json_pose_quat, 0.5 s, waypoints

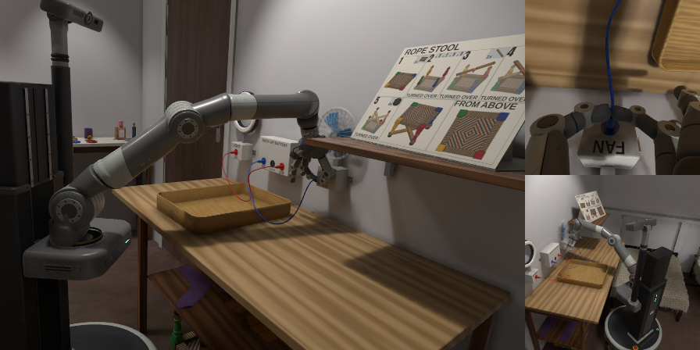R 787 248 160, 28 20 -94, -62 79 -2, 0, tips 0 -14 158, 30 100 173, 0 8 159, -30 105 172. Base. Camera 569 -978 439, 2 98 -22, 100 0 8
{"arm": {"position": [0.787, 0.248, 0.160], "rotation": [0.165, -0.323, 0.931, 0.048], "gripper": 0.000, "thumb": [0.000, -0.014, 0.158], "index": [0.030, 0.100, 0.173], "middle": [0.000, 0.008, 0.159], "ring": [-0.030, 0.105, 0.172]}, "base": [0.000, 0.000, 0.000]}

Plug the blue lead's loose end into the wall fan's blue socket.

{"arm": {"position": [0.792, 0.252, 0.161], "rotation": [0.181, -0.334, 0.925, -0.001], "thumb": [0.000, 0.006, 0.145], "index": [0.030, 0.094, 0.176], "middle": [0.000, -0.018, 0.139], "ring": [-0.030, 0.101, 0.174]}}
